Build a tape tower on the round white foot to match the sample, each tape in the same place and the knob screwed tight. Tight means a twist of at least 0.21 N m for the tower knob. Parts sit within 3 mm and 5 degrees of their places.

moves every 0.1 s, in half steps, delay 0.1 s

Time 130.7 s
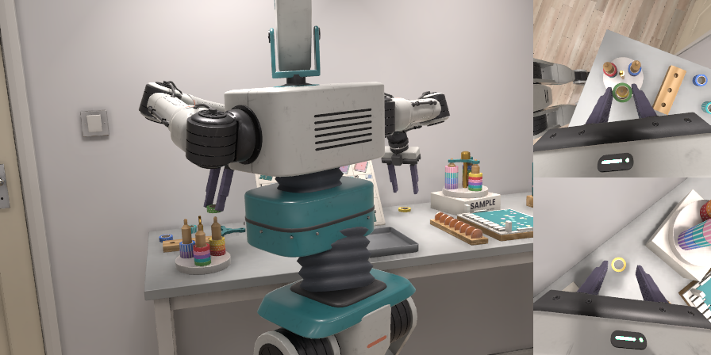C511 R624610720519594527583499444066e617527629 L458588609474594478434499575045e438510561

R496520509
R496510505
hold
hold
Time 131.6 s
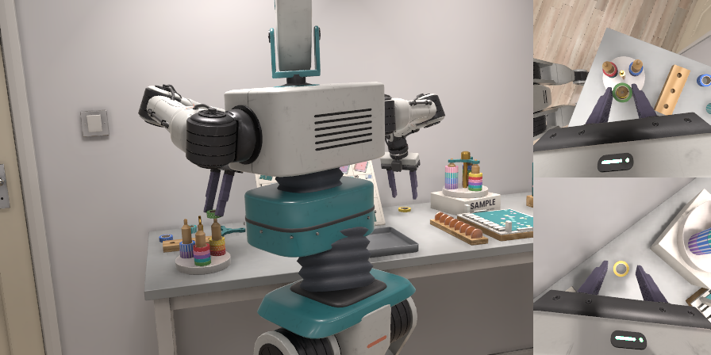C511 R623614722519594529583500444066e615528631 L458594608474594477434500575045e437514562

R500550500 L499562503
R498544501 L500550500
R500526500 L500532500
R500510500 L500514500
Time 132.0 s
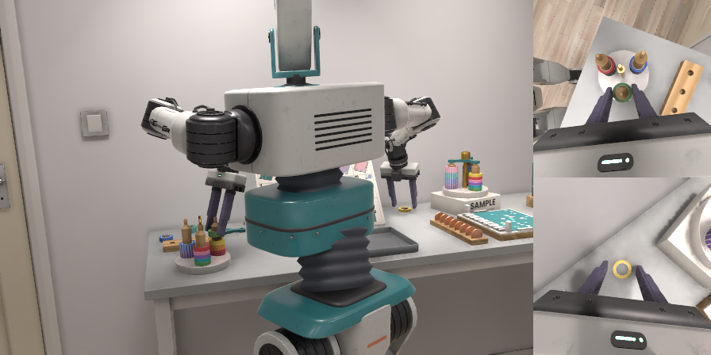C511 R623624722519594528583500445066e612531633 L458607608474594477434500575045e438521563

R500502500
hold
R500500500500500500464 L500500500500500500515
L500500500500500500512
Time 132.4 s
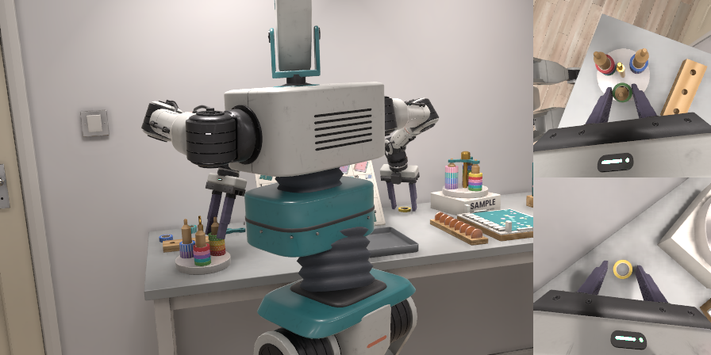C511 R623624722519594529583500445066e612531633 L458608608474594477434500575045e438521563

hold
hold
hold
hold
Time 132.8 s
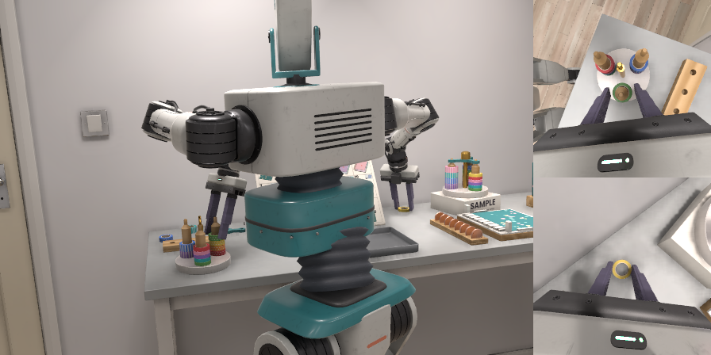C511 R623624722519594529583500445043e612531633 L458608608474594477434500575057e438521563

R500496500 L500496500
R502476499500504500500 L500474500
R502450495500508500500 L500448500
R502424483498518501500 L496424497
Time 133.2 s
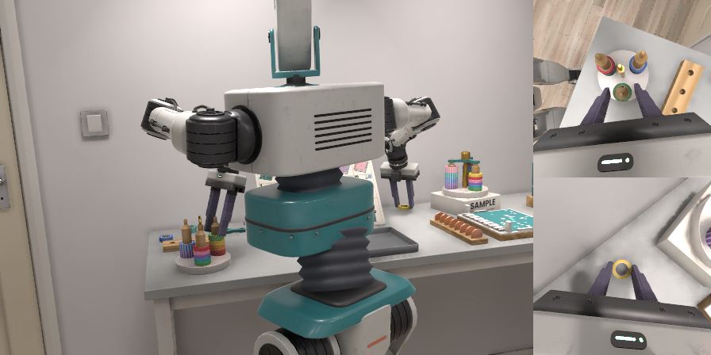C511 R623621722520594528582500443043e613531633 L458604608474594477434500575057e437519563

R504412464498528501500 L489412492
R494424438500532500500 L466422479500500500500
R481444417499534498500 L440442464
R464460410497534499500 L421464453
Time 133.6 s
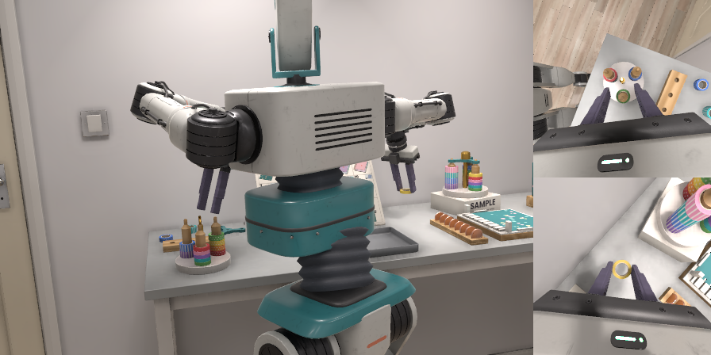C511 R622603709526594523566501425043e625526622 L451586604474594478434499575057e430508556

R448474410498534501500e528508467 L411482447e436472439
R435484412498534501500 L408494445e435484433
R428486416498534501500 L410500446e439494432
R424488420496536500500 L408508445
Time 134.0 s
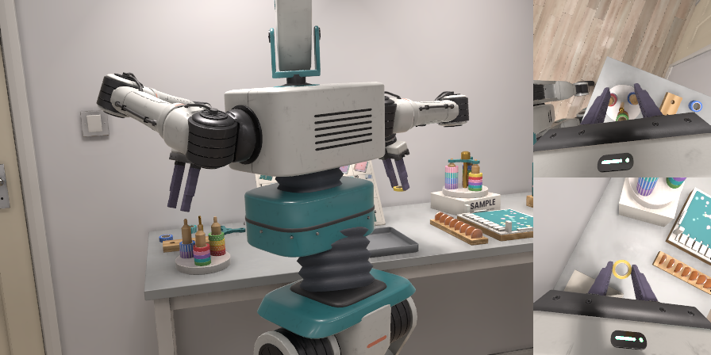C511 R609598690531594517545501411043e629528616 L431583592474594478434500575057e415504541

R418490426496536500500 L408510445
R414490428498534501500 L410512446
R414490428498534501500 L410516446
R413490429496534502500 L410518446
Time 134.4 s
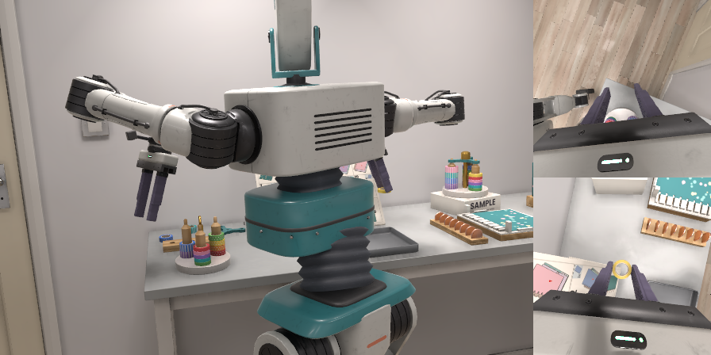C511 R591595674534594508520501402043e626526620 L411586580474594478434500575057e405505525

R410490432496534500500 L408520447
R409490435497534499500 L409522448e476508433
R408490433498534501500 L409524448
R409490435498534501500e448484543 L409526451e489508467
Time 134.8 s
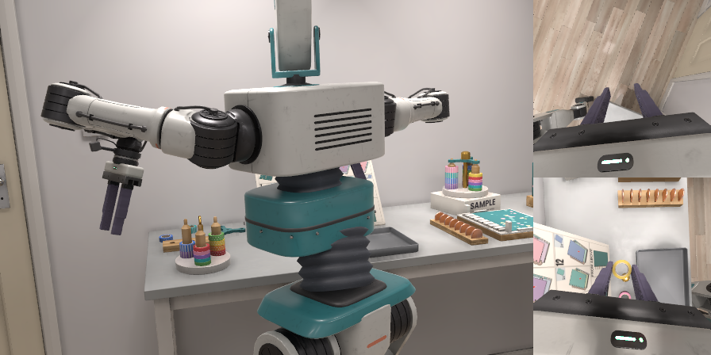C511 R572592660535594499495501400043e617524630 L391591568475594478434500575057e399508511

R408490438498534501500 L409528451500502500500e486520448
R407490439498534501500 L408528454e486526448
R406490437498534501500 L407532452
R407490439498534501500 L409534455
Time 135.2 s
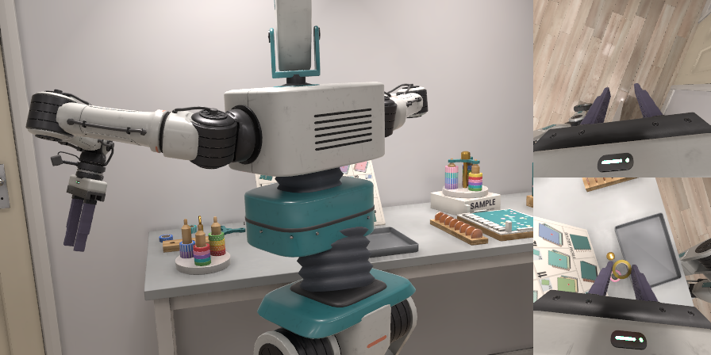C511 R552590646533594490469501405043e603521639 L371598557475594478435500576057e397513500

R406490441498534501500 L412538458
R406490441499534503500 L419542462
R406490441499534503500 L430544467
R404490442498534501500e424488520 L458532481
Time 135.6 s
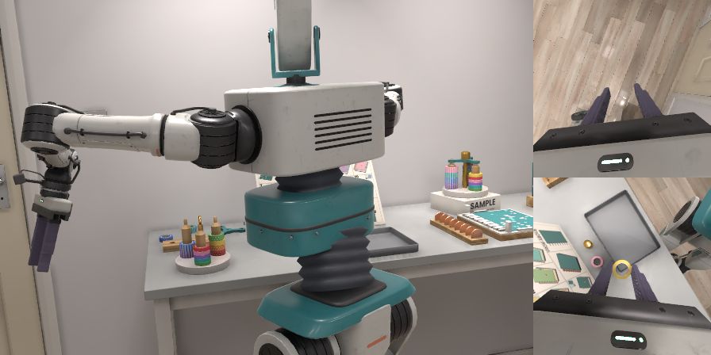C511 R531587633529594482446501416043e587519645 L353607548475594478435501576057e396518497

R405490444498534501500e420488515 L484518495
R405490444499534503500e421490510 L496508500
R405490444499534503500e426488505 L500502500
R403490445501534502500e421492501
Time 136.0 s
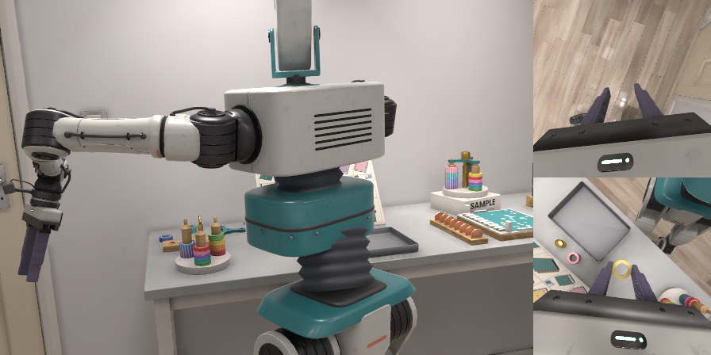C511 R511585621524594475427500432043e569516648 L351609547474594478435500576057e396520498

R402490448501534502500e424494497
R404490447498534501500e424494493
R404490447498534501500
R402490448501534502500
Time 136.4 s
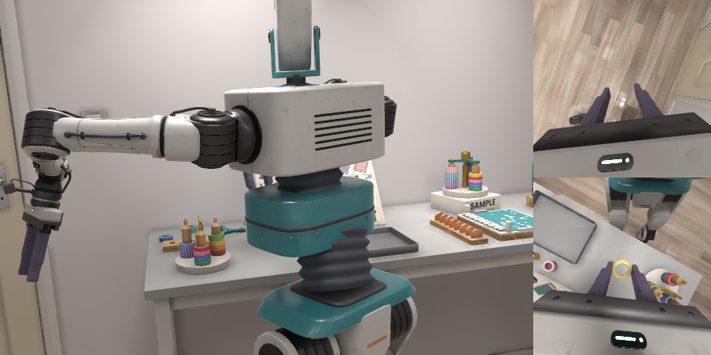C511 R489583609517594469412501453043e551515646 L351609548474594478435500576057e396519498

R402490448501534502500
R403492449501532502500
R401494450499532503500
R401496450499534503500
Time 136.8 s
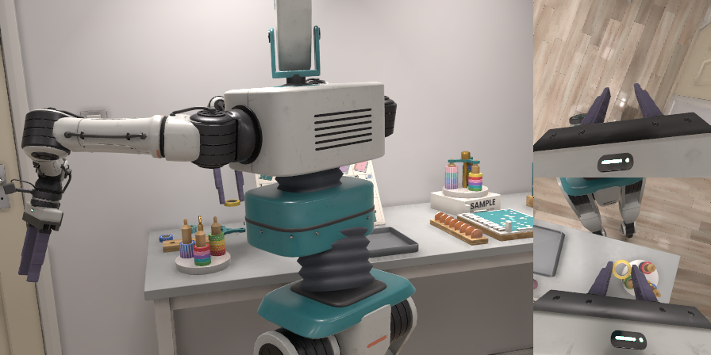C511 R468581597509594467403501476043e534514640 L351609548474594478435500576057e396519498

R406502455501532502500
R426518467501522502500
R449532481501510502500
R476532492
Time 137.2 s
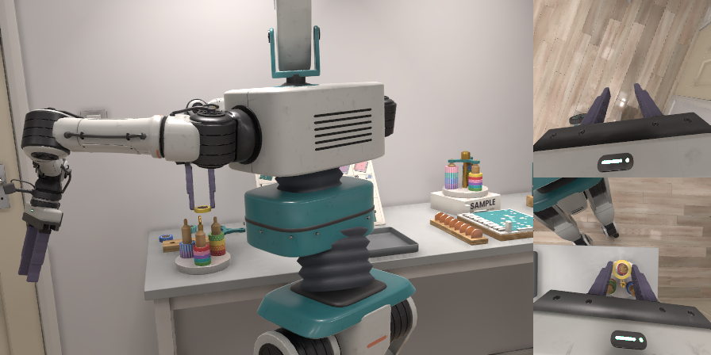C511 R451584589503594466400501493043e521515633 L351609548474594478435500576057e396519498

R493522499
R500512500
R501506502
hold
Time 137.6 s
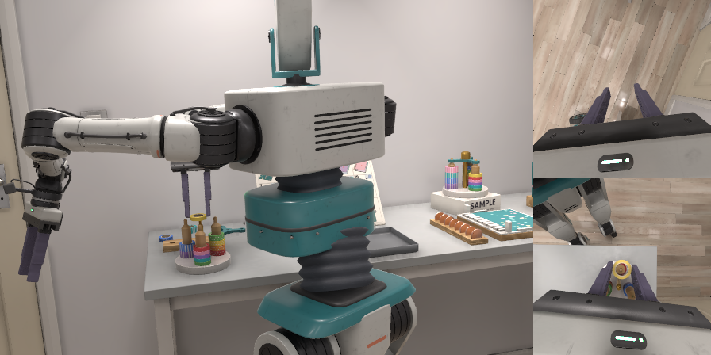C511 R450588589502594466400500493043e521517633 L351609548474594478435500576057e396519498

hold
hold
R501522502
R502546504
R501560502
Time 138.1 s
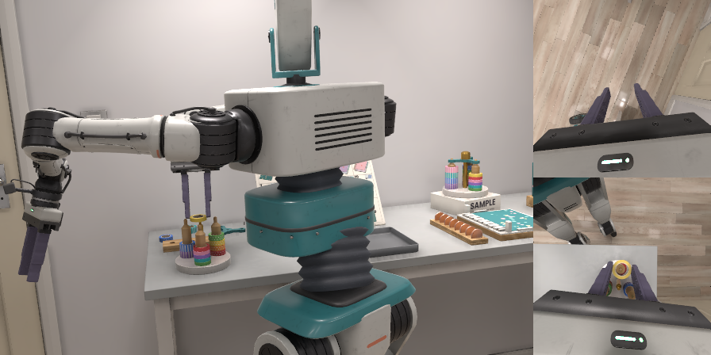C511 R451591589502594466400500493043e521520633 L351609548474594478435500576057e396520498

R501564502
R502556499
R502546499
R500528500
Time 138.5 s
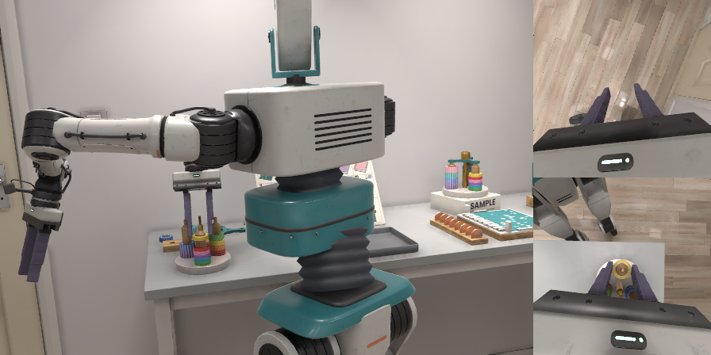C511 R451604589503594466400500493043e520526633 L351609548474594478435500576057e396519498

R500512500500500500515
R498502501500500500513
hold
hold
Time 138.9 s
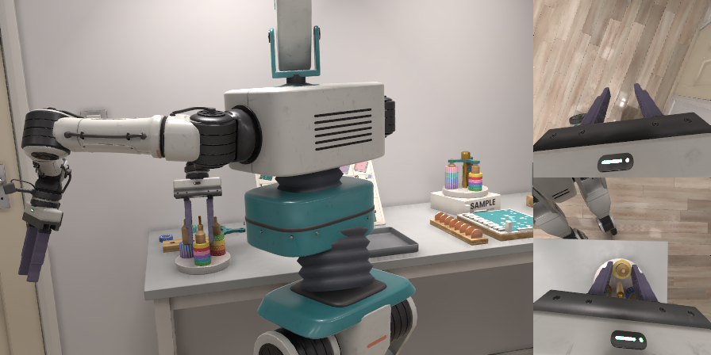C511 R451606589502594466400500493043e520527632 L351609548474594478435500576057e396519498

hold
hold
R500496500
R500474500
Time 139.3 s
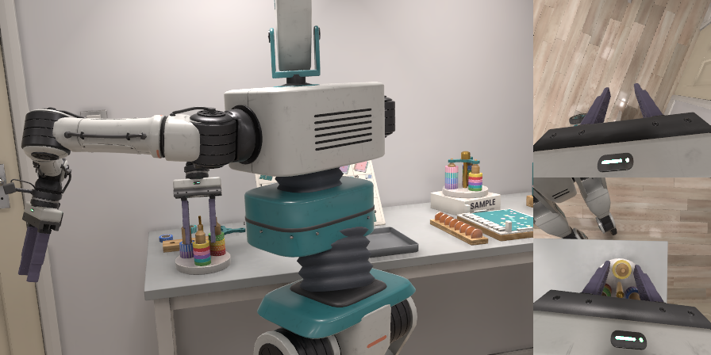C511 R451606589502594466400500493056e520527632 L351609548474594478435500576057e396520498

R501448502
R501424506503496501500
R500410518507490501500
R501418545512480501500
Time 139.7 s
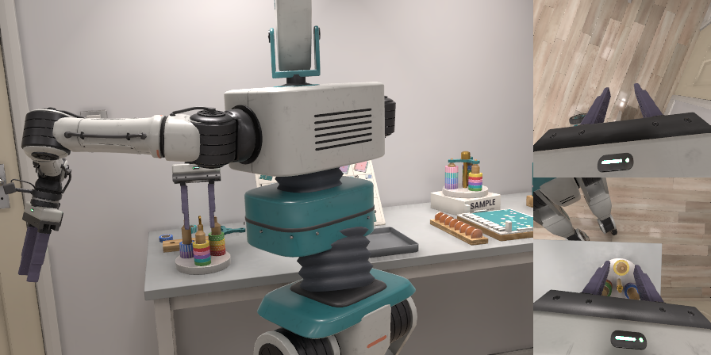C511 R451591591503595469401500490056e521518633 L351609548474594478435500576057e396519498

R503438571517474502500
R509474590520472503500
R512508600518472504500
R508536593516474505500
